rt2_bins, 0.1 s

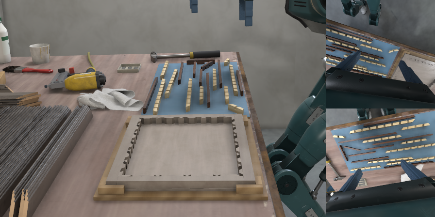R 478 -33 273, 0 0 -100, 0 100 0, 110. L 338 245 267, 0 0 -100, 0 100 0, 110. Base. Camera 575 1872 516, 1 -95 -30, -100 0 -4

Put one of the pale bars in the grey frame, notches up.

0 128 128 128 128 128 128 0 128 128 128 128 128 128 0 142 135 124
